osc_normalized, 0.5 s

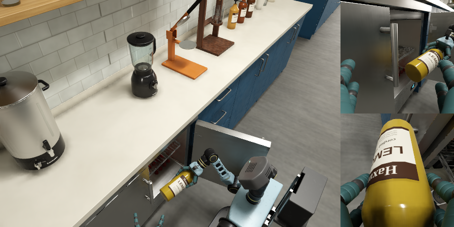R 433 29 588, 31 76 -57, 94 -17 29, 72, tips 18 -43 131, 19 46 131, -19 44 131, -19 -41 131. L 400 359 694, 59 -80 -7, -81 -59 -3, 112, tips 19 66 131, 19 -66 131, -19 -66 131, -19 66 131. Camera 3 690 1871, 46 -57 -69, -77 -63 0

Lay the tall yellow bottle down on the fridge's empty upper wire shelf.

[0.167, -0.120, 0.099, 0.185, 0.185, -0.397, -0.02, 0.000, 0.000, 0.000, 0.000, 0.000, 0.000, 0.000, 0.000, 0.000, 0.000, 0.000, 0.000, 0.000, 0.000, 0.000, 0.000, 0.000, 0.000, -1.00, 0.000, 0.000, 0.000, 0.000, 0.000, 0.000, 0.000, 0.000, 0.000, 0.000, 0.000, 0.000]
